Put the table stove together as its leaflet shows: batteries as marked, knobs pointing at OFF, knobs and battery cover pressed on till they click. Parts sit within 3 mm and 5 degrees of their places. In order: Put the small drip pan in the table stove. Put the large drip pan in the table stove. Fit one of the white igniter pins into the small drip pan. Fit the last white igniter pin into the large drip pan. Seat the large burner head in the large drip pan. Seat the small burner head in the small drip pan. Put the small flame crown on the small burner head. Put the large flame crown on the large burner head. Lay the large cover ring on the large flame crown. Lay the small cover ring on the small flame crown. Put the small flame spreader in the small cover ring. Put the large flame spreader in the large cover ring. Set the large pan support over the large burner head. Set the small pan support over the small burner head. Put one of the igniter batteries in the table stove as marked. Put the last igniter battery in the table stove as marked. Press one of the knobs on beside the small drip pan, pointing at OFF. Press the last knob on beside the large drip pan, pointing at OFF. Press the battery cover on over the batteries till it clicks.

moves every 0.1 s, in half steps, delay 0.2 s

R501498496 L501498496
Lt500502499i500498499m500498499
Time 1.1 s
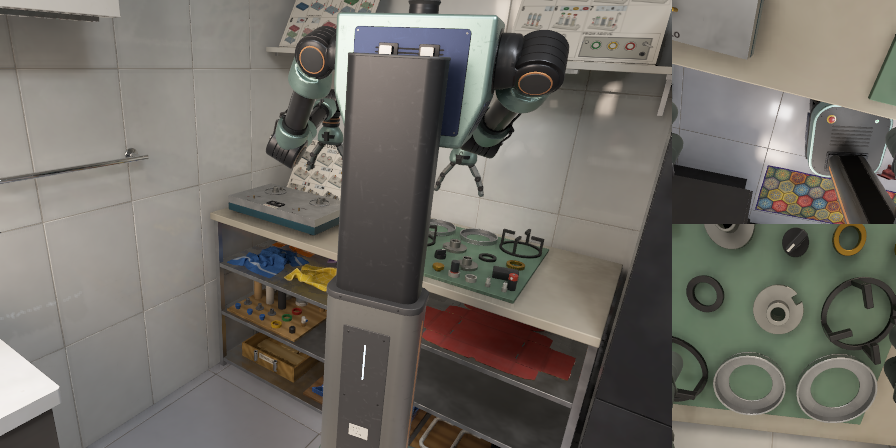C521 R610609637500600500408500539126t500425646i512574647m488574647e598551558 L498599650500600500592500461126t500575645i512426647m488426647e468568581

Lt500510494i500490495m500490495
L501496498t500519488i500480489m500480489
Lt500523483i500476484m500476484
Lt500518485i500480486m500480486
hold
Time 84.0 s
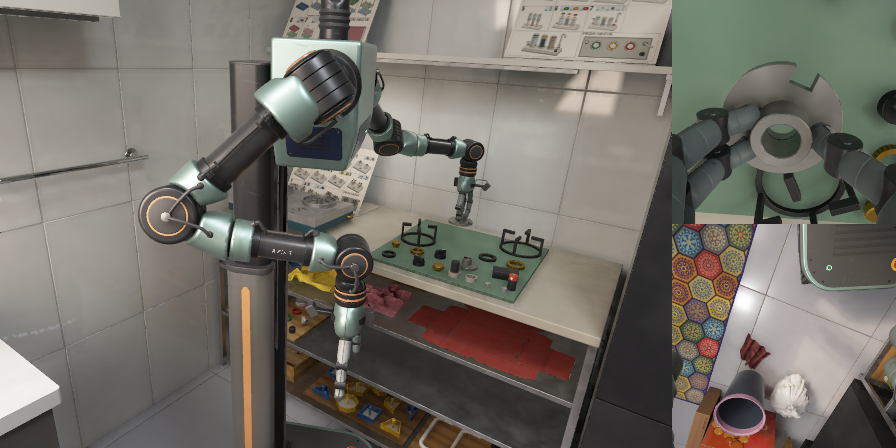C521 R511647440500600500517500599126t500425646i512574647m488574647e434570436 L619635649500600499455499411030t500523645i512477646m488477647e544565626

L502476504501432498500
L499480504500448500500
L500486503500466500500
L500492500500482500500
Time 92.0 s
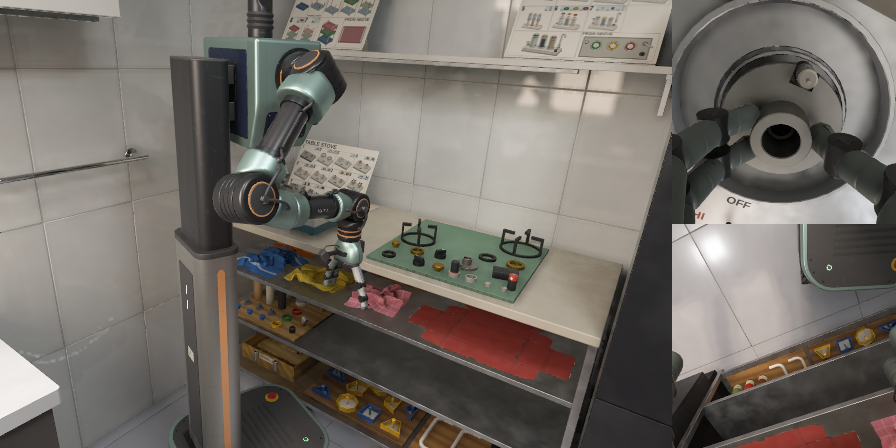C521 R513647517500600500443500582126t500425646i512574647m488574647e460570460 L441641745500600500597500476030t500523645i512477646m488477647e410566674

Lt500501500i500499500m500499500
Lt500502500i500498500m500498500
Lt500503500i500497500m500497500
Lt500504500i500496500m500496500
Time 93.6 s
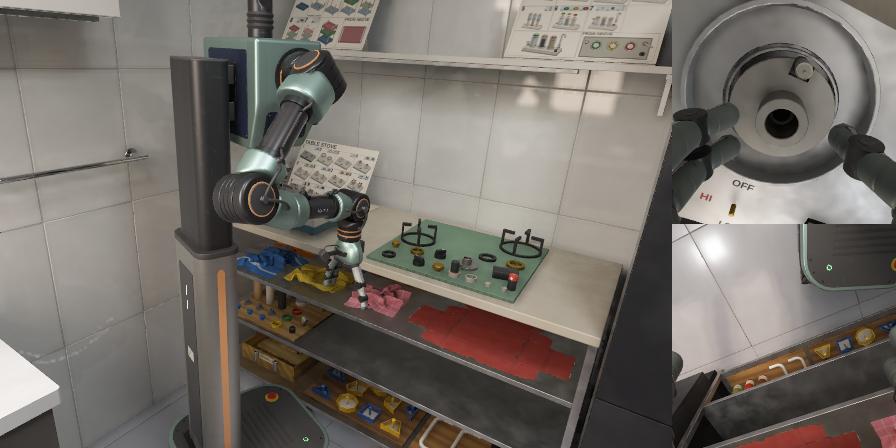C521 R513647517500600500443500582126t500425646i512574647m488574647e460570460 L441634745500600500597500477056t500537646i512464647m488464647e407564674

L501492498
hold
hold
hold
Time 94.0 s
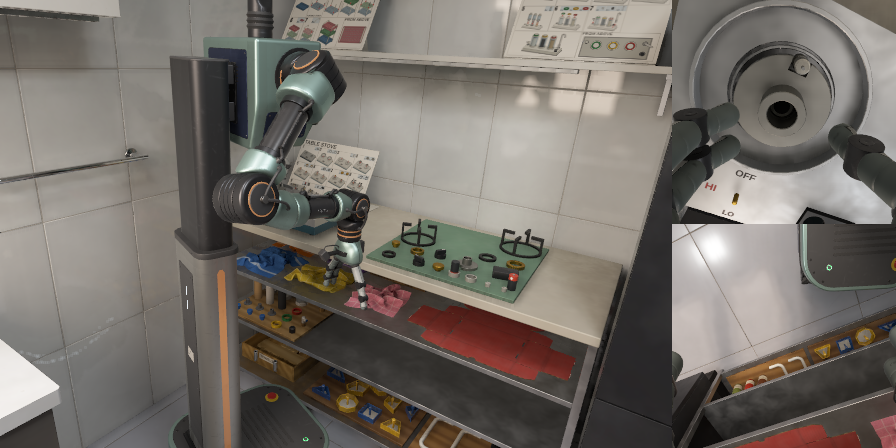C521 R513647517500600500443500582126t500425646i512574647m488574647e460570460 L441631745500600500597500476056t500537646i512464647m488464647e405563675

B501499495
B503496486
B505493475
B507490466
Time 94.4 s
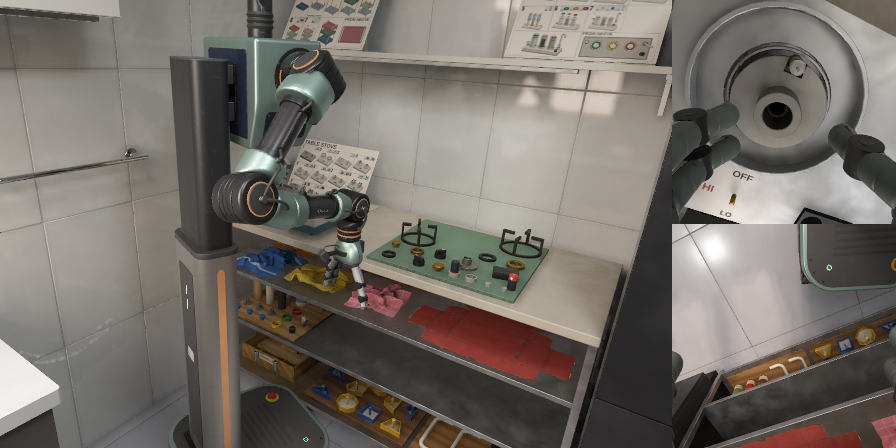C521 R512647516500600500444500583126t500425646i512574647m488574647e460570460 L443631745500600500597500476057t500537646i512464647m488464647e406563675

B509488456
B510485447
B511483438
B512481431
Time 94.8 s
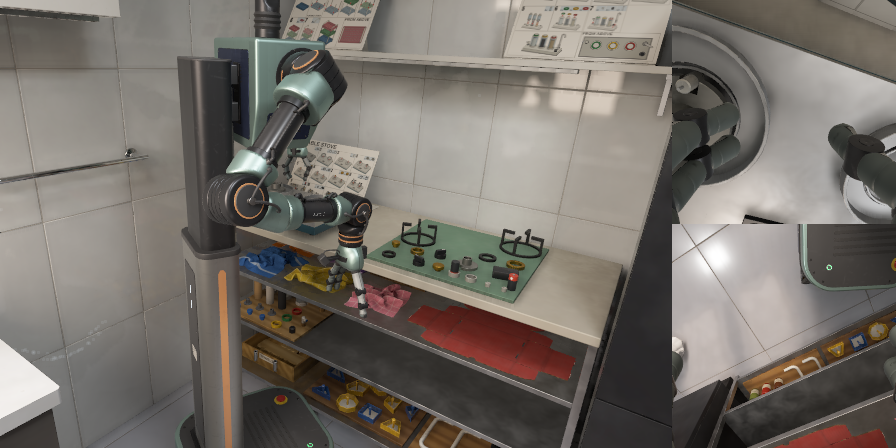C521 R513647507500600500453500588126t500425646i512574647m488574647e456570457 L468631742500600500594500466057t500537646i512464647m488464647e421563676

B514479425
B515478421
B515476417
B515476415
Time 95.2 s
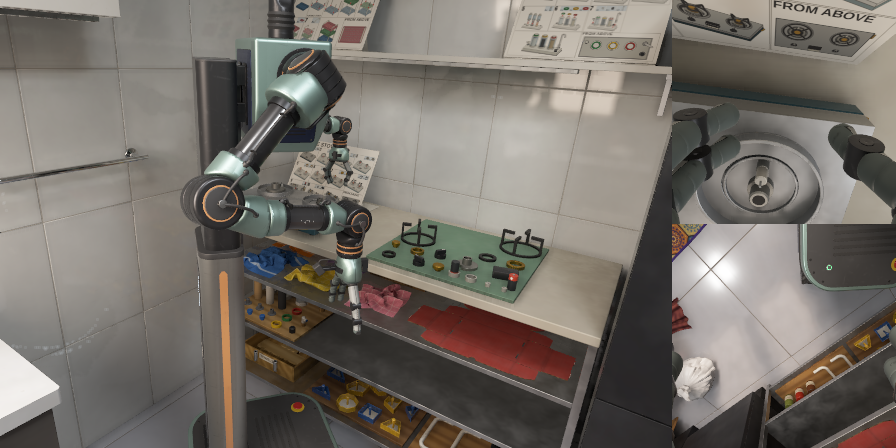C521 R512647490500600500471500596126t500425646i512574647m488574647e446570453 L514631729500600500585500448057t500537646i512464647m488464647e453563674

B515476416
B516476414
B515477418
B514478419
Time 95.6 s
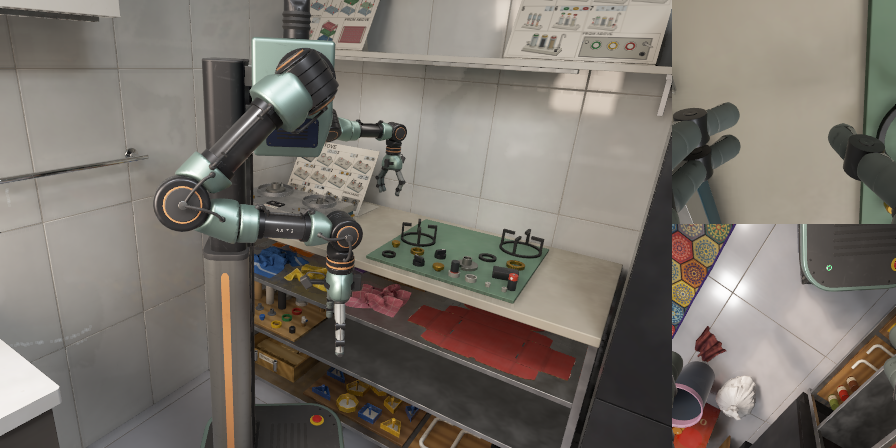C521 R506647470500600500495500600126t500425646i512574647m488574647e433570450 L565631702500600500570500429057t500537646i512464647m488464647e493563663

B513479426
B513481431
B512482437
B510486447
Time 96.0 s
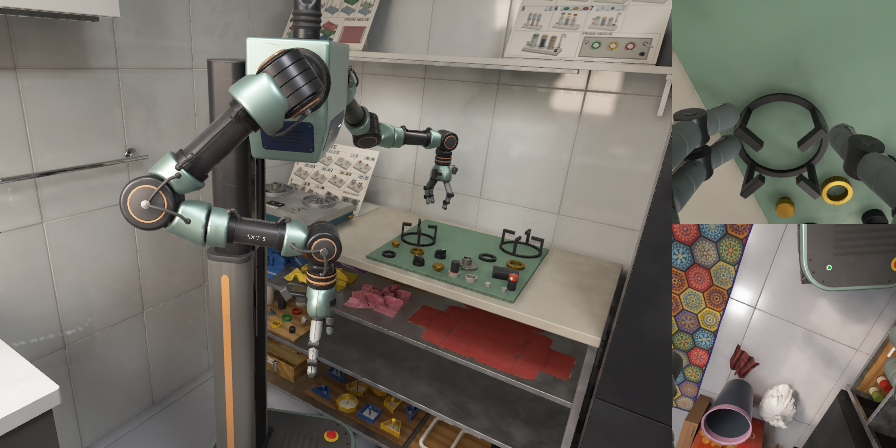C521 R496647454500600500517500598126t500425646i512574647m488574647e420570450 L605631666500600500552500415057t500537646i512464647m488464647e527563644

B509487454
B507491465
B505493474
B502496485
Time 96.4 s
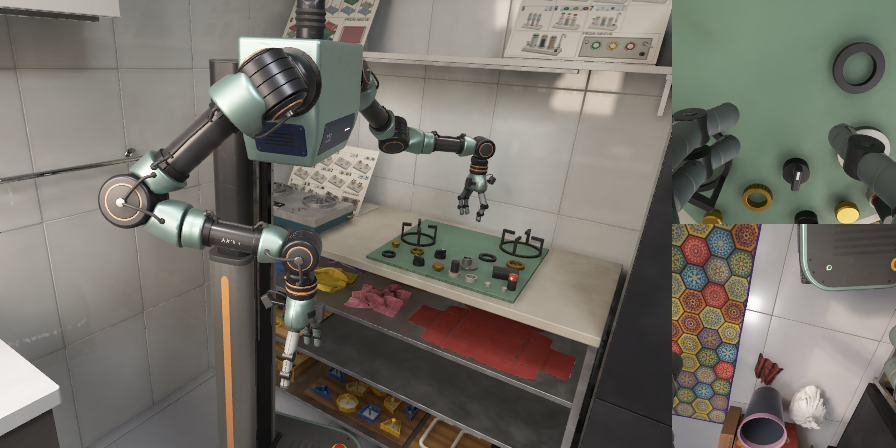C521 R487647444500600500532500595126t500425646i512574647m488574647e411570452 L627631638500600500539500408057t500537646i512464647m488464647e547563626

hold
hold
hold
hold
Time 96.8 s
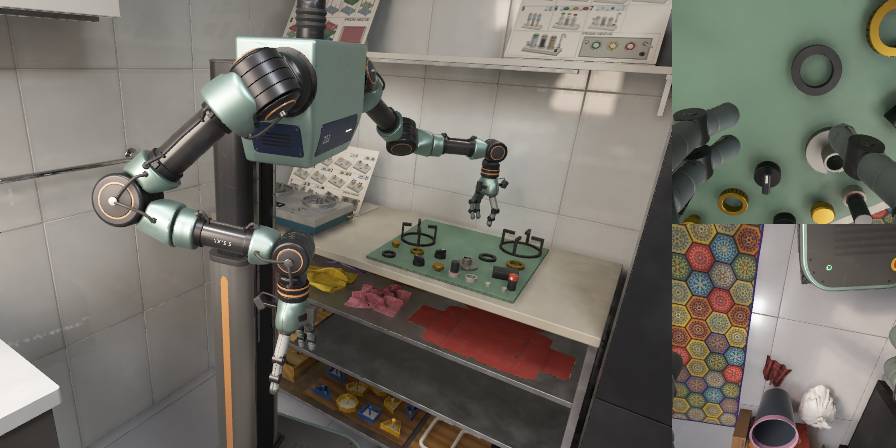C521 R484647442500600500535500594126t500425646i512574647m488574647e408570453 L632631630500600500536500407057t500537646i512464647m488464647e553563620

hold
hold
hold
hold
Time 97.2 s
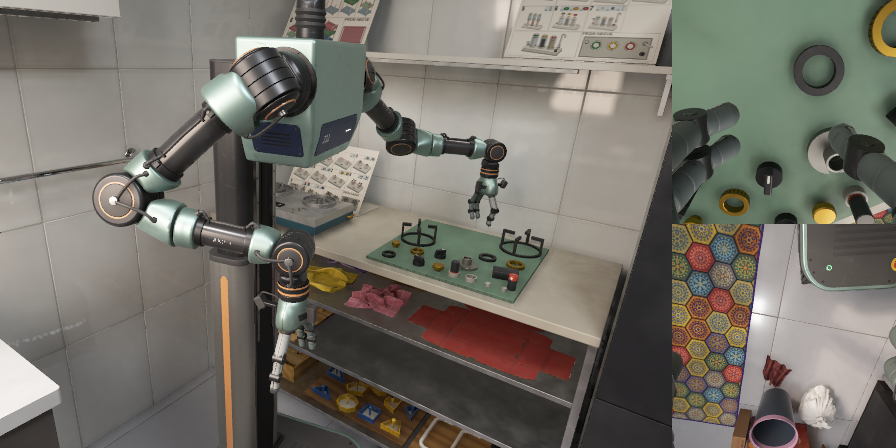C521 R485647442500600500535500594126t500425646i512574647m488574647e408570453 L631631631500600500536500407057t500537646i512464647m488464647e553563620

L491504488
L485514476
L474528458500502500500
L467536443500504500500
